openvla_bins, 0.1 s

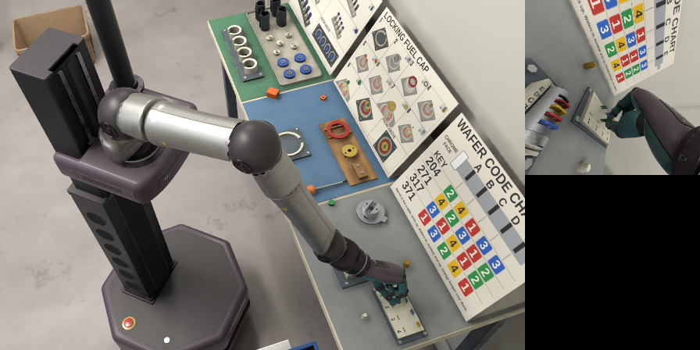R 319 303 1285, 30 89 34, 95 -32 -1, 0, tips 15 42 124, 17 55 125, 7 43 68, -10 40 61, -21 40 55. Base. Camera 1275, -3 -58 -81

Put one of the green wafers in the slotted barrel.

122 116 125 128 128 128 0 128 128 128 128 128 128 128 128 128 128 128 128 128 128 128 128 128 128
